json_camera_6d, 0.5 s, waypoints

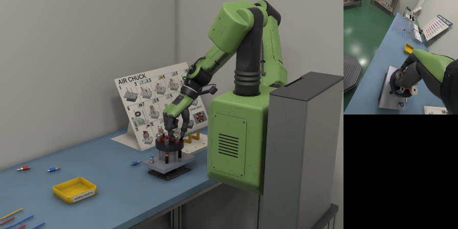R 19 71 1740, 1 95 31, -84 18 -52, 13, tips 14 28 124, 15 67 126, 7 45 69, -10 42 61. Base. Camera 778, 0 -95 -32
{"arm": {"position": [0.019, 0.071, 1.740], "rotation": [0.549, 0.256, -0.796, -0.836, 0.182, -0.518], "gripper": 0.013, "thumb": [0.014, 0.028, 0.124], "index": [0.015, 0.067, 0.126], "middle": [0.007, 0.045, 0.069], "ring": [-0.010, 0.042, 0.061]}, "base": [0.000, 0.000, 0.000]}

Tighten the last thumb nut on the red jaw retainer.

{"arm": {"position": [0.019, 0.071, 1.740], "rotation": [0.548, 0.256, -0.796, -0.836, 0.183, -0.517], "gripper": 0.004, "thumb": [-0.002, 0.035, 0.124], "index": [0.031, 0.060, 0.126], "middle": [0.007, 0.045, 0.069], "ring": [-0.010, 0.042, 0.061]}, "base": [0.000, 0.000, 0.000]}
